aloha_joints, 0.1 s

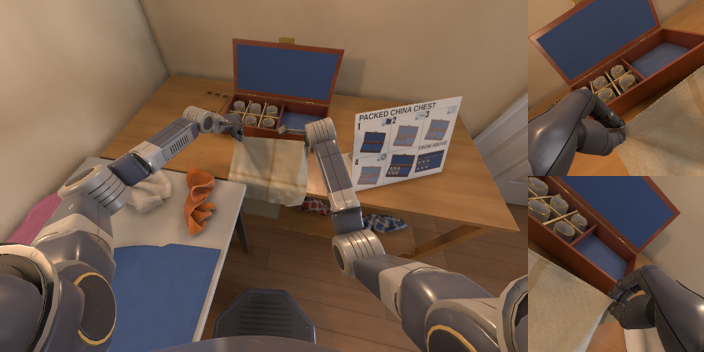R joints -4 36 -12 73 -12 -68 25, 653 -130 922, 14 -5 -99, 98 -14 14, 0, tips 17 49 121, 27 53 125, 7 50 124, -10 43 56, -22 41 51. L joints 30 64 -79 56 64 -38 12, 691 130 908, 8 -22 -97, -96 25 -14, 0, tips 15 -41 124, 26 -47 125, 6 -46 125, -10 -43 56, -22 -42 51. Torso joints 631. Base. Head 3 55. Camera 107 5 1481, 58 3 -82, 5 -100 0
[0.519, 1.111, -1.372, 0.976, 1.120, -0.661, 0.208, 0.00, 0.015, -0.041, 0.124, 0.026, -0.047, 0.125, 0.006, -0.046, 0.125, -0.010, -0.043, 0.056, -0.022, -0.042, 0.051, -0.075, 0.634, -0.211, 1.274, -0.215, -1.178, 0.434, 0.00, 0.017, 0.049, 0.121, 0.027, 0.053, 0.125, 0.007, 0.050, 0.124, -0.010, 0.043, 0.056, -0.022, 0.041, 0.051, 0.631, 0.000, 0.000, 0.000, 0.053, 0.954]

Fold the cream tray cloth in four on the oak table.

[0.452, 1.116, -1.349, 0.861, 1.177, -0.648, 0.126, 0.00, 0.019, -0.069, 0.110, 0.018, -0.034, 0.118, 0.004, -0.033, 0.117, -0.010, -0.043, 0.056, -0.021, -0.041, 0.051, -0.072, 0.667, -0.200, 1.187, -0.189, -1.137, 0.431, 0.00, 0.018, 0.067, 0.112, 0.021, 0.040, 0.119, 0.005, 0.042, 0.119, -0.010, 0.043, 0.056, -0.022, 0.041, 0.051, 0.631, 0.000, 0.000, 0.000, 0.054, 0.954]
